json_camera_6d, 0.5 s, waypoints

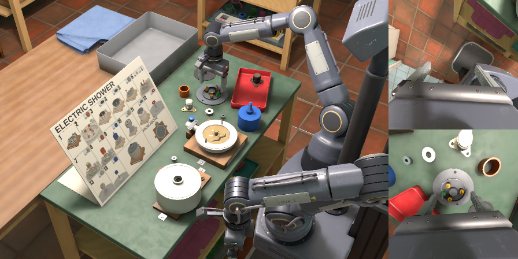R 70 -173 1903, 0 71 71, -84 -38 39, 85. L 106 313 1333, 0 71 71, 14 -70 70, 110. Base. Camera 1277, 0 -71 -71
{"right": {"position": [0.070, -0.173, 1.903], "rotation": [-0.546, 0.591, -0.594, -0.838, -0.385, 0.387], "gripper": 0.085}, "left": {"position": [0.106, 0.313, 1.333], "rotation": [-0.990, -0.098, 0.103, 0.142, -0.700, 0.700], "gripper": 0.110}, "base": [0.000, 0.000, 0.000]}

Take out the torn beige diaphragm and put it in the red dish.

{"right": {"position": [0.071, -0.205, 1.796], "rotation": [-0.546, 0.592, -0.593, -0.838, -0.384, 0.388], "gripper": 0.045}, "left": {"position": [0.106, 0.313, 1.333], "rotation": [-0.990, -0.098, 0.103, 0.142, -0.701, 0.699], "gripper": 0.110}, "base": [0.000, 0.000, 0.000]}
